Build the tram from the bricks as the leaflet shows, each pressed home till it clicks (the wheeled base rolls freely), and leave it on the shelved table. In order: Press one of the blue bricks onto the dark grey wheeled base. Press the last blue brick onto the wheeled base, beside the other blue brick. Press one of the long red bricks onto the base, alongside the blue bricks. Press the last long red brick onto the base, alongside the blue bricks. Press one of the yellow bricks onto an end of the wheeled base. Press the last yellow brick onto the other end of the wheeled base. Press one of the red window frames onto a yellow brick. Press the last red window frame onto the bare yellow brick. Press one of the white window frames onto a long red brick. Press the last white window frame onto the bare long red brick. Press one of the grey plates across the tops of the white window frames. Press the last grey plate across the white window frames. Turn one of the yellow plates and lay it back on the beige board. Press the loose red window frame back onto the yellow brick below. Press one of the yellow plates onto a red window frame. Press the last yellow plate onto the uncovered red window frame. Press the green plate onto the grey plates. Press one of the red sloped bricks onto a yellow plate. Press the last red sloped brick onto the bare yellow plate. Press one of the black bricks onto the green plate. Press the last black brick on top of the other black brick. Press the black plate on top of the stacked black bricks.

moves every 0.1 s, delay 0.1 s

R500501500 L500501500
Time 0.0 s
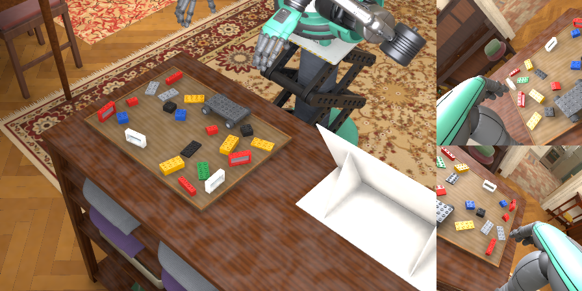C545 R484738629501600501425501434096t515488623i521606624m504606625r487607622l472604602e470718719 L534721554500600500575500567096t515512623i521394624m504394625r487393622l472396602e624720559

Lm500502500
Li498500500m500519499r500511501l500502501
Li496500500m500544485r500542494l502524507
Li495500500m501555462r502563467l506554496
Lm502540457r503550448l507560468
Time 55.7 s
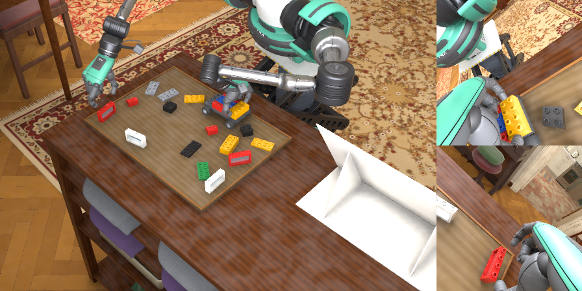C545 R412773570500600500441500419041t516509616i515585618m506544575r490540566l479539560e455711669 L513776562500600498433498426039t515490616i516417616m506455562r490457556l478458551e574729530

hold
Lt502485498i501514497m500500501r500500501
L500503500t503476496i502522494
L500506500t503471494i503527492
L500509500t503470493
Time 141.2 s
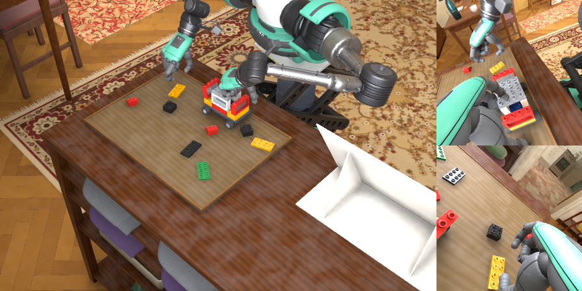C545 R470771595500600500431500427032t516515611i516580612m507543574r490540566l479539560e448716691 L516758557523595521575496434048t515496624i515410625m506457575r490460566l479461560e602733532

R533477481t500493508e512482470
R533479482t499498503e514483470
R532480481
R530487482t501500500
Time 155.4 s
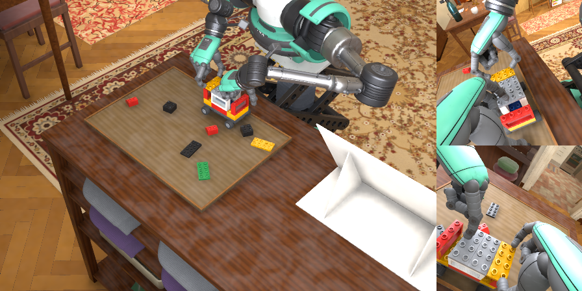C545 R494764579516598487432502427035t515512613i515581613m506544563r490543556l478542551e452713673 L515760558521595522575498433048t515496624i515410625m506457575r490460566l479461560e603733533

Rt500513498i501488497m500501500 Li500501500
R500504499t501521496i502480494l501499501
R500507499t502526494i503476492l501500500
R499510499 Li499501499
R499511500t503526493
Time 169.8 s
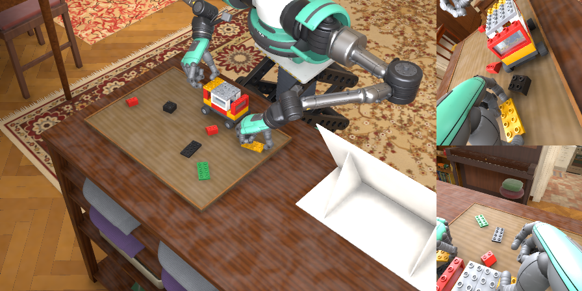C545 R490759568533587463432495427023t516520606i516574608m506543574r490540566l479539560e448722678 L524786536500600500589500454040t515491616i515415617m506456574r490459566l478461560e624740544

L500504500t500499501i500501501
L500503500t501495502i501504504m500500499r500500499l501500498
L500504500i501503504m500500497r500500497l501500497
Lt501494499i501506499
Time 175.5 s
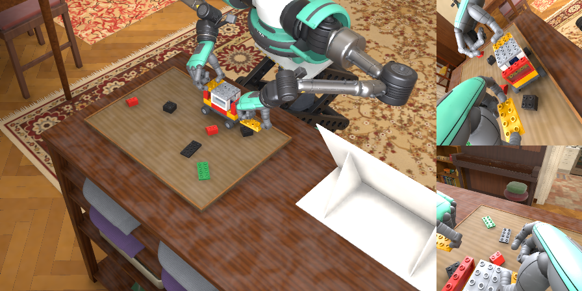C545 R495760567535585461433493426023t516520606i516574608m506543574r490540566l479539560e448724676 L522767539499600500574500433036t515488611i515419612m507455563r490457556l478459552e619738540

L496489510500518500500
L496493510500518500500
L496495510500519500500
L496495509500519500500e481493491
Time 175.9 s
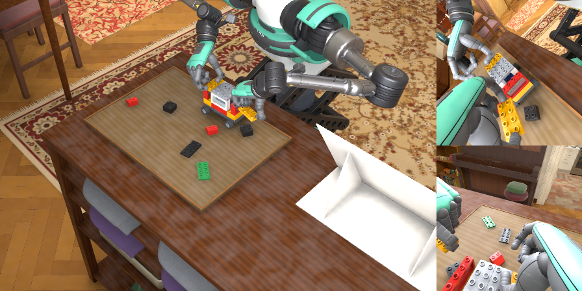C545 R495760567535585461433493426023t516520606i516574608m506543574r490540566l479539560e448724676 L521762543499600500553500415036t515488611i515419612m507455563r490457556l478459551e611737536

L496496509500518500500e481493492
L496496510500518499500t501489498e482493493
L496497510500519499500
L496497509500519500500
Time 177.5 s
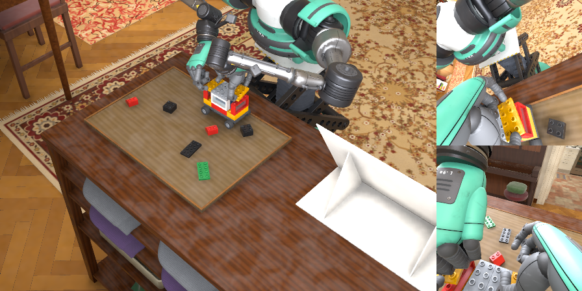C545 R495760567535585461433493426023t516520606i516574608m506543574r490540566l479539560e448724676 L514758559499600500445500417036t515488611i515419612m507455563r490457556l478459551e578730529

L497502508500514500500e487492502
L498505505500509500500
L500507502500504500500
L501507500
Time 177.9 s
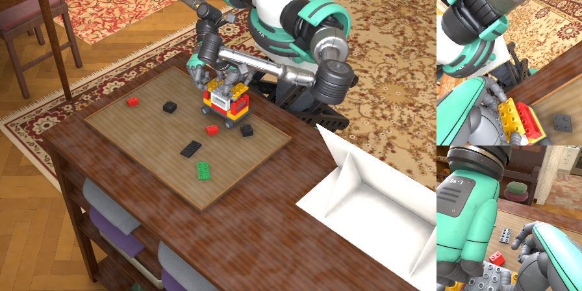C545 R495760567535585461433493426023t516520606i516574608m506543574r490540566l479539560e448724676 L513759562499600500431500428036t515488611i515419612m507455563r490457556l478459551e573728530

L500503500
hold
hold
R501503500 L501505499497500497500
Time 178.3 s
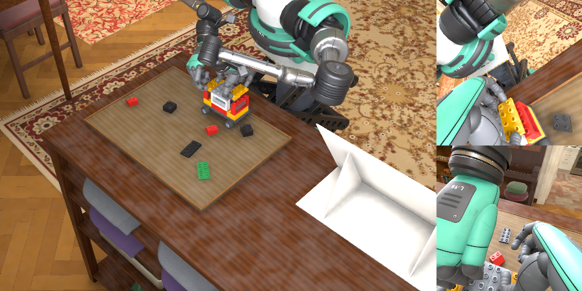C545 R495760567535585461433493426023t516520606i516574608m506543574r490540566l479539560e448724676 L513760562499600500431500428036t515488611i515419612m507455563r490457556l478459551e572729530

R502505499 L501509497495500494500e493492502
R502505499 L500509498496500495500e494491502
L499507501
hold
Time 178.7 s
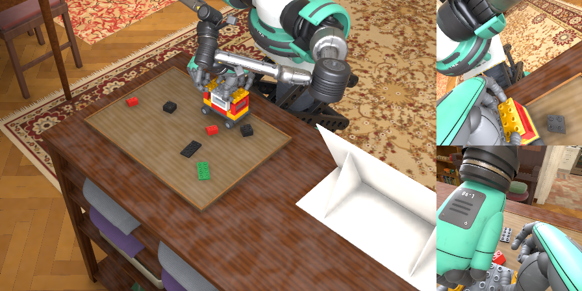C545 R495762566535585461433493426023t516520606i516574608m506543574r490540566l479539560e448724676 L514763561506600495431500428036t515488611i515419612m507455563r490457556l478459551e571727530

L500502501
L500503501
R500501500 L500504500
L500504500
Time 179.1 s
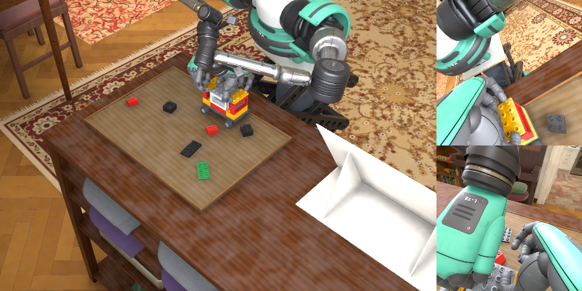C545 R495761566535585461433493426023t516520606i516574608m506543574r490540566l479539560e448724676 L513764562505600495431500428036t515488611i515419612m507455563r490457556l478459551e570727530

hold
hold
L500500500
L500498500
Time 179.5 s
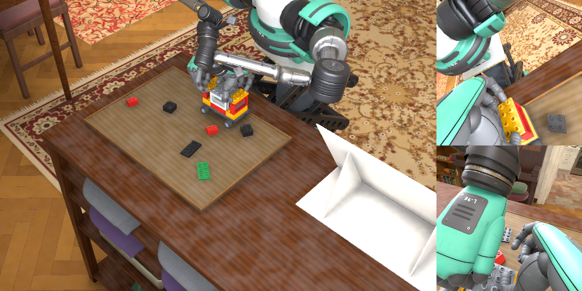C545 R495761566535585461433493426023t516520606i516574608m506543574r490540566l479539560e448724676 L513764562505600495431500428036t515488611i515419612m507455563r490457556l478459551e570727530

L500498500
L500499501501500501500
L500501501
L500503500
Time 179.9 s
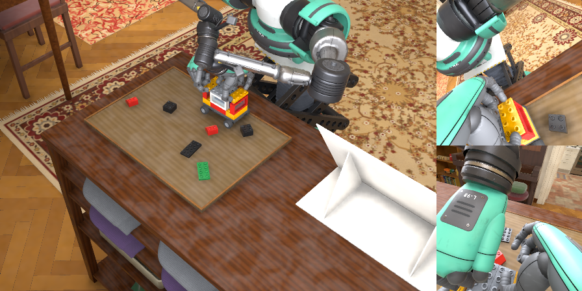C545 R495761566535585461433493426023t516520606i516574608m506543574r490540566l479539560e448724676 L513763562505600496431500428036t515488611i515418612m507455563r490457556l478459551e570727530

L500503500
L500503501
L500503501
L500504500
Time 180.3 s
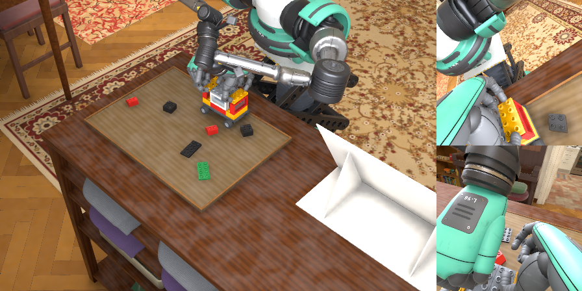C545 R495761566535585461433493426023t516520606i516574608m506543574r490540566l479539560e448724676 L513764562505600496431500428036t515488611i515419612m507455563r490457556l478459551e570727530

L500504500
hold
hold
R499501501
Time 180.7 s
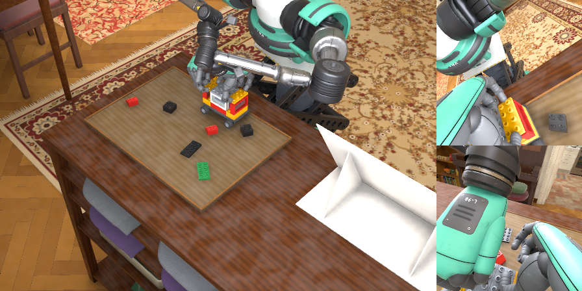C545 R495761566535585461433493426023t516520606i516574608m506543574r490540566l479539560e448724676 L513764562504600496431500428036t516488611i515418612m507455563r490457556l478459551e570727530

R497502502 L500503500501500501500t502483497i502517496
R498505502 L500504499503500502500t502475493i503524492
R499508501 L501504499504500504500i504525492
R500509500 L501507499503500503500
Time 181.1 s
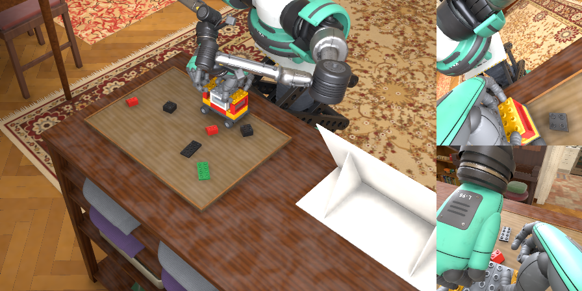C545 R495762567535585461433493426023t516520606i516574608m506543574r490540566l479539560e448725677 L513764562502600499431501428036t516488611i515418612m507455563r490457556l478459551e571728530

R500509499 L500510499t502474493
L500510500
L500511500
L500512500
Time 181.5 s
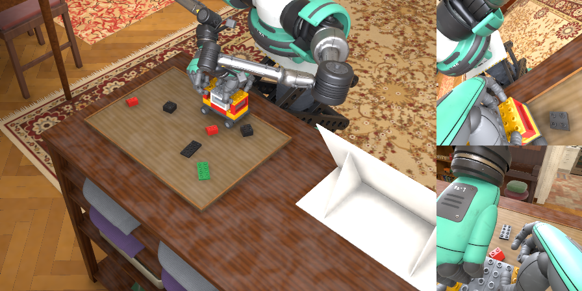C545 R495764567535585461433493426023t517521606i516574608m506543574r490540566l479539560e447726676 L513765562500600500430500428036t517488611i516418612m507455563r490457556l478459551e573729530

R500503499 L500513499
hold
Rt499499501
L500509500
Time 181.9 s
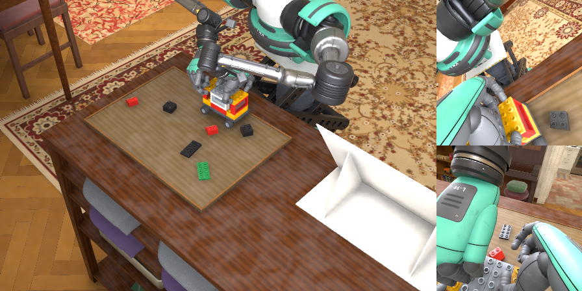C545 R495764567535585461433493426023t517521606i516574608m506543574r490540566l479539560e447727676 L513765562500600500430500428036t517488611i516418611m507455563r490457556l478459551e573729530

L500506500
Rt499499502 L500505500
hold
hold
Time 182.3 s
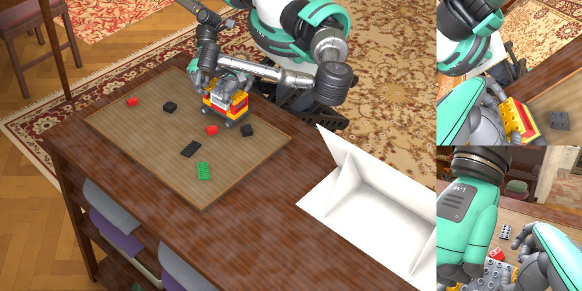C545 R495764567535585461433494426023t517521606i516574608m506543574r490540566l479539560e447727676 L513765562500600500430500428036t517488611i516418612m507455563r490457556l478459551e572729530

R500499499 L500503500t500479495i502521494
R500495499t498499501e501493501 L500501500t500492499i501508499
R498491500t499499500e502490502 Lt500500501i500500501
R495490502501501500500t500500499 L501500500t500501501
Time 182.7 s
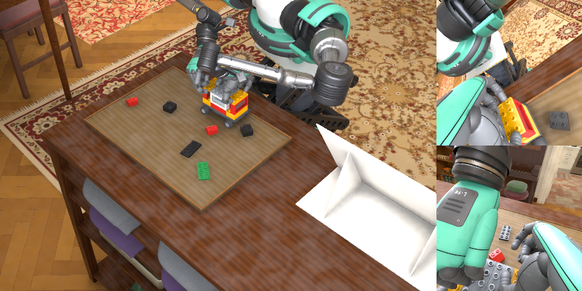C545 R494763567535585461433493426024t516520607i516574608m506543574r490540566l479539560e448726676 L513765562500600501430501428036t516487611i516418612m507455563r490457556l478459551e572729530

R483493505504503502500 L501498500t500501502i500499502
R470497508507504503500 L500496500t499502503i500497504
R462501510509505504500 L499491500t500503505i500496505m500501503r500501502l500500502
R458505511510506505500 L499486499t499500500i499500500m500501506r500500504l501501504
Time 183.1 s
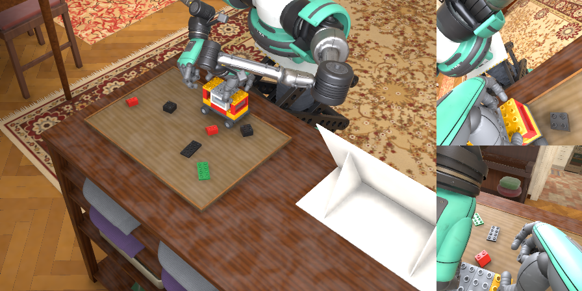C545 R485760570531589466430497429024t516520607i516574608m506543574r490540566l479539560e448722680 L513763562500600501430501428039t516489614i516416616m507455563r490457556l478459552e572729530

R456509511510507506500e500492510 L497487493500497500500m500502507r500501504l500501503
R456513512509507506500e500494509 L494490486500493500500t499499498m500500506l501502504e499490502
R457515511509507506500e500497508 L488494475500488500500m500500505r501503504e498492501
R457515511510507506500 L483498467500484500500l501501504e497493502
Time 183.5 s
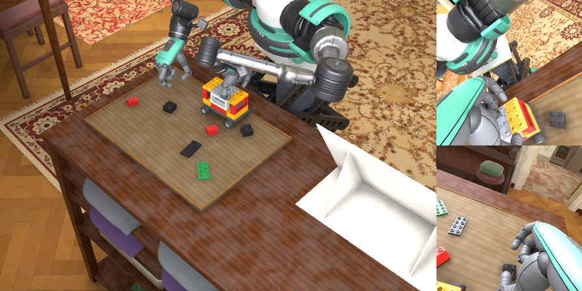C545 R465764575521595477423501436024t516520607i516574608m506543574r490540566l479539560e447721684 L511757557500600501436501423037t515489613i515417615m507457571r490458561l478461556e572726530

R457516511510507506500 L482504463500482500500r500501504l501500502
R457516511509507506500 L482508462499482500500l500500502
R457518511508507507500 L482516462499482500500m500500501l500500501
R457517511508507507500 L481521462499482500500r500500501
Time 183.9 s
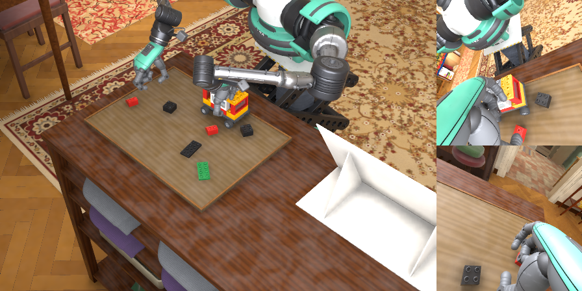C545 R444772582509599490416502445024t516520607i516574608m506543574r490540566l479539560e447721685 L501760540501600501462501408038t515489613i515417615m507457574r490460565l478461559e568726531

R461518510508506507500 L482523462499482500500
R466518509507505506500 L482524463499482501500
R478516506504504504500 L482525462499482501500e482504503
R490513503e500500498 L482525463499482500500
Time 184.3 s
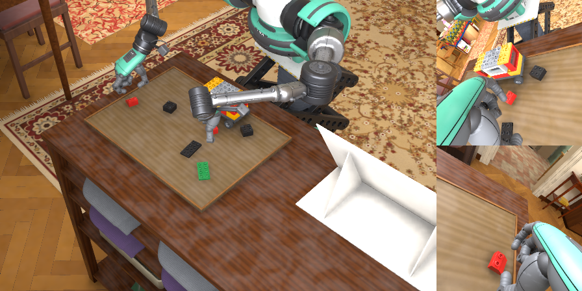C545 R430778586501600499413501452024t516520607i516574608m506543574r490540566l479539560e447723684 L494768525500600501485501401038t515489613i515417615m507457574r490460566l478461560e563729531

L483525465499483500500
R500501500500500501500 L485524469499485501500
L490523480498490501500
L495518491
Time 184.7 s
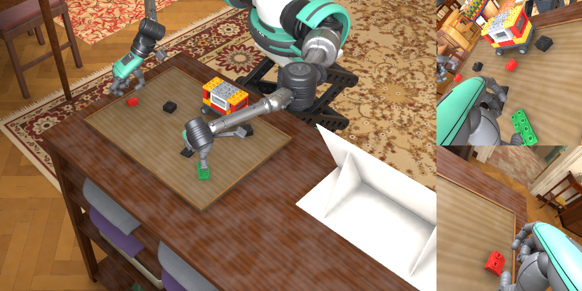C545 R428781586500600500412500452024t516520607i516574608m506543574r490540566l479539560e447723684 L487778511500600501509501400038t515489613i515417615m507457574r490460566l478461560e552733534

L498510497499499500500
L500504500
hold
hold
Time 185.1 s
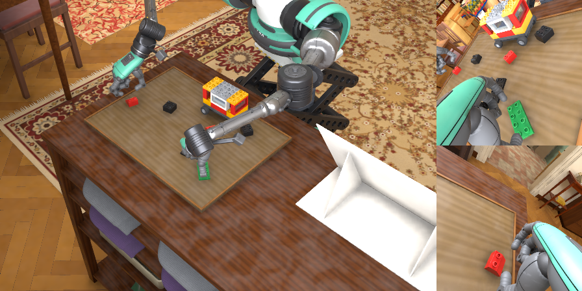C545 R428781586500600500412500452024t516520607i516574608m506543574r490540566l479539560e447723684 L486781510500600500511500401038t515489613i515417615m507457574r490460566l478461560e550735535

L501507500
L502513501
L502514501
L501511501
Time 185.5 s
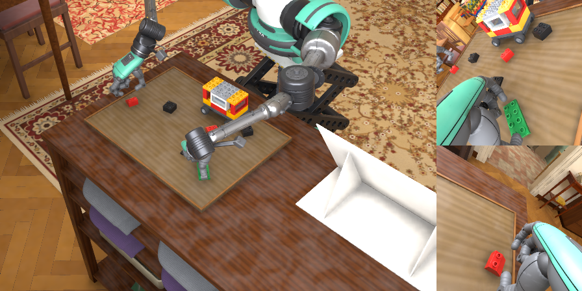C545 R428781586500600500412500452024t516520607i516574608m506543574r490540566l479539560e447723684 L487785510500600500511500401038t515489613i515417615m507457574r490460566l478461560e551736535

L500507500
L500504500t500497496i500503496
L500504500t501495494i501505493
L500504500t500498498i501505494
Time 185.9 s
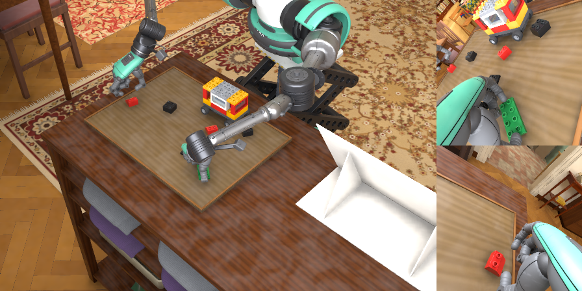C545 R428781586500600500412500452024t516520607i516574608m506543574r490540566l479539560e447723684 L487787510500600500511500401035t515488611i515418612m507457574r490460566l478461560e551737534

L500503500t500498502i501504502
Lt499495502i501508503m500500497r500499498l500499498
Lt499495501i501507502r500500497l501500497
Lt499495499i501506499m500500497r500500497l501500497
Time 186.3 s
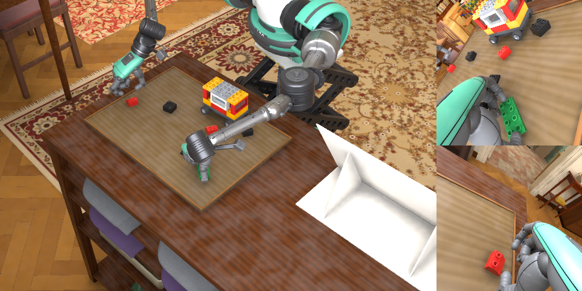C545 R429781586500600500412500452024t516520607i516574608m506543574r490540566l479539560e447723684 L487787511500600500511500401035t516488612i515418612m507456573r490460565l478461559e551737535

Lt499494498i501507498m500500497r500500497l501500498
hold
Lt499492499i501509499m500500497r500499498l500499498
hold
Lt499491499i501510499m500500497r500499498l500499498
L500502500t500490498i502511498r500499498l500499498
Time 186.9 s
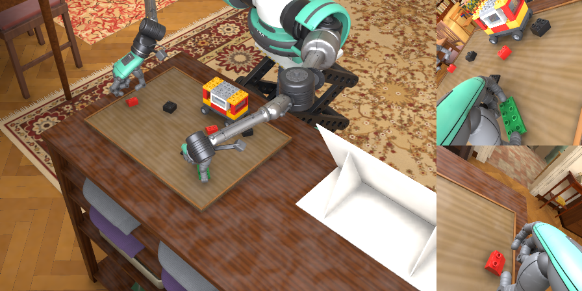C545 R429781586500600500412500452024t516520607i516574608m506543574r490540566l479539560e447723684 L487787510500600500511500401035t515488611i515418612m507456567r490459560l479460554e551737535

L500499500499500500500
L501492501t500488498i501512497m500499498r499499498l500499498
L502484505500498500500
L505478518500494500500
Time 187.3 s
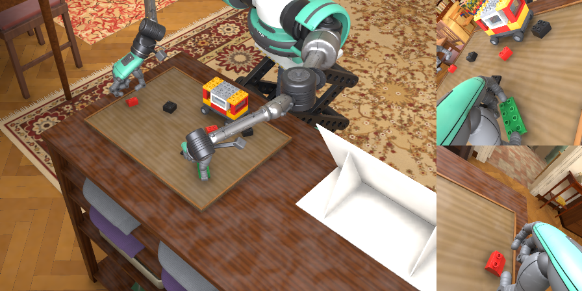C545 R428781586500600500412500452024t516520607i516574608m506543574r490540566l479539560e447723684 L487785511500600499511499401036t515488611i515418612m507456565r490458558l478458552e552737534

L508475531500490500500m500499498r500499498l500500499e545485489
L512473540500487501500e550485490
L513474546501485501500e549490494
L513475548501484501500e546493498
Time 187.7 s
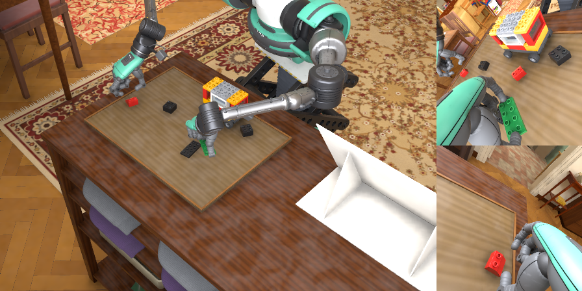C545 R428781586500600500412500452024t516520607i516574608m506543574r490540566l479539560e447723684 L491773524500600498527498404036t515488611i515418612m507455563r490457556l478458551e568732530

L513476548501484500500e540493501
L513476548501484500500
L513477549501483500500
L513482549501483501500
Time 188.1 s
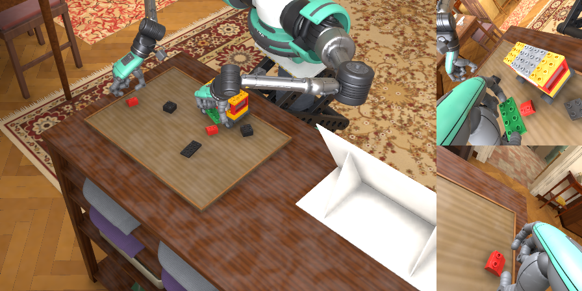C545 R428781586500600500412500452024t516520607i516574608m506543574r490540566l479539560e447723684 L497763545500600498549498413036t515488611i515418612m507455563r490457556l478458551e586729530

L513487549501484501500
L512494546501485500500
L511499541501486500500
L507504527501491500500
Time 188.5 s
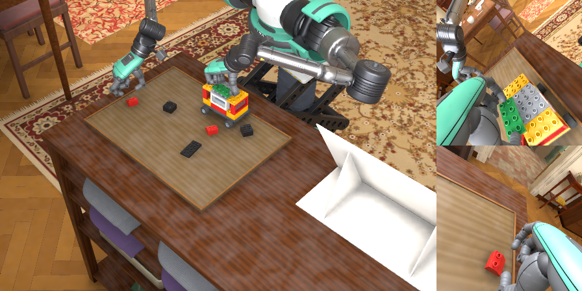C545 R428781586500600500412500452024t516520607i516574608m506543574r490540566l479539560e447723684 L503758565500600498568499427036t515488611i515418612m507455563r490457556l478458551e597729531

L504508512501496500500
L501508503
hold
hold
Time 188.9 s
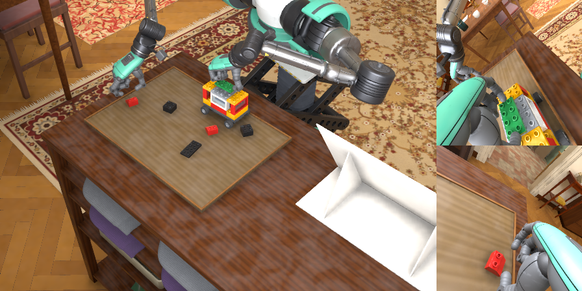C545 R428781586500600500412500452024t516520607i516574608m506543574r490540566l479539560e447723684 L504760571500600498573499432036t515488611i515418612m507455563r490457556l478458551e600730532

hold
L499503501503500497500
L498504501506500494500
L498505500
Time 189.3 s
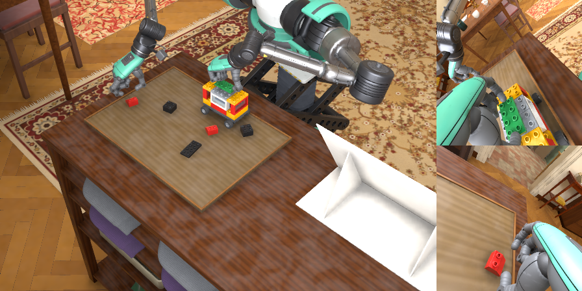C545 R429781586500600500412500452024t516520607i516574608m506543574r490540566l479539560e447723684 L504761571504600503573499431036t515488611i515418612m507455563r490457556l478458551e598730531

L499505500
L501505500
L501505500
L500504500
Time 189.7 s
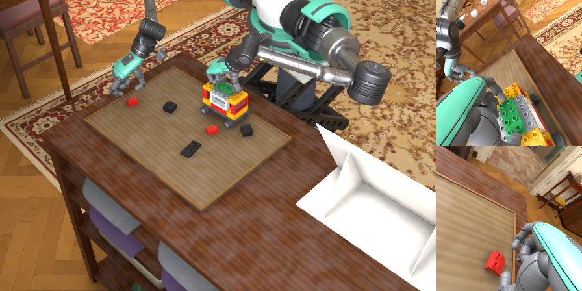C545 R429781586500600500412500452024t516520607i516574608m506543574r490540566l479539560e447723684 L504762571505600504573499431036t515488611i515418612m507455563r490457556l478458551e598730531

hold
hold
hold
L500503500
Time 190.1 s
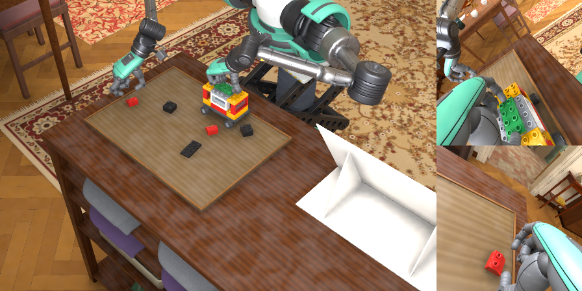C545 R428781586500600500412500452024t516520607i516574608m506543574r490540566l479539560e447723684 L504762571505600504573499431036t515488611i515418612m507455563r490457556l478458551e597730531

L500504500t501481496i503519495
L500507500t501475494i504524493
L501510500i504525492
L501512500
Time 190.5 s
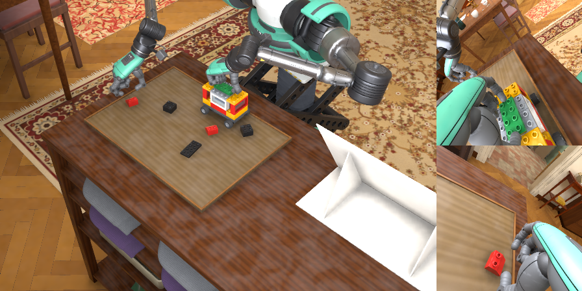C545 R429781586500600500412500452024t516520607i516574608m506543574r490540566l479539560e447723684 L504763571504600503573499431036t515488611i515418611m507455563r490457556l478458551e597731531

L501515500
L501515499
L501515499
L501516499
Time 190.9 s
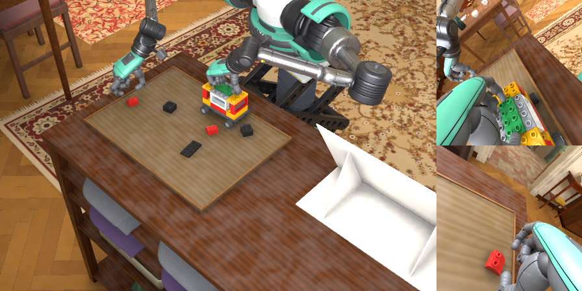C545 R429781587500600500412500452024t516520607i516574608m506543574r490540566l479539560e447723684 L504764571504600503573500432037t515488610i515418611m507455563r490457556l478458551e598731531

hold
L501516499
L501515499
L501510499501501498500e500498499
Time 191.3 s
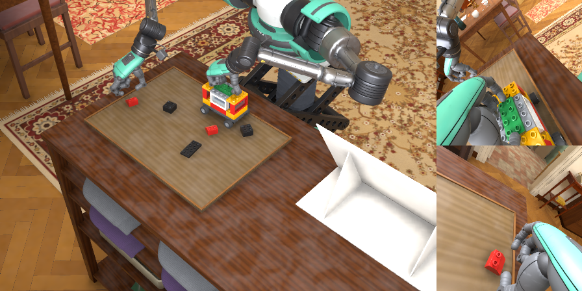C545 R429781587500600500412500452024t516520607i516574608m506543574r490540566l479539560e447723684 L504764571503600503573500432037t515488610i515418611m507455563r490457556l478458551e598731531

L501505499e499496499
L501504499e500497500
hold
L501504500
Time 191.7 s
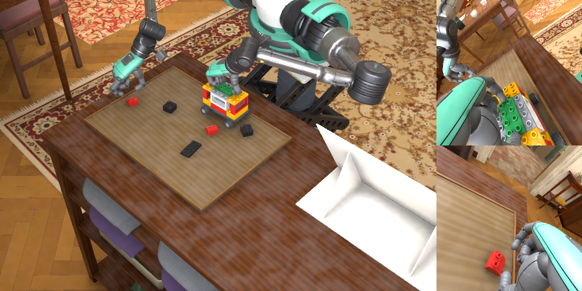C545 R428781586500600500412500452024t516520607i516574608m506543574r490540566l479539560e447723684 L504763571505600504573499431037t515488611i515419611m507455563r490457556l478458551e598730531

hold
hold
hold
L498504502
L494504505
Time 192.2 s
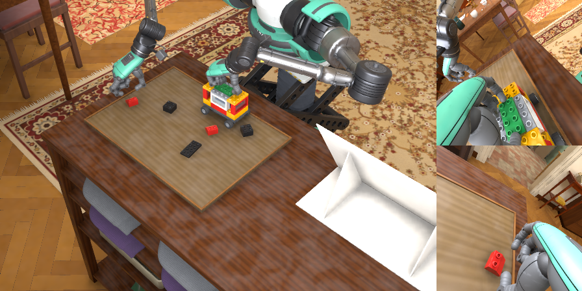C545 R428781586500600500412500452024t516520607i516574608m506543574r490540566l479539560e447723684 L504763571505600504573499431037t515488611i515419611m507455563r490457556l478458551e597730531

L490504509
L486504512t502474493
L485504513
L486504513
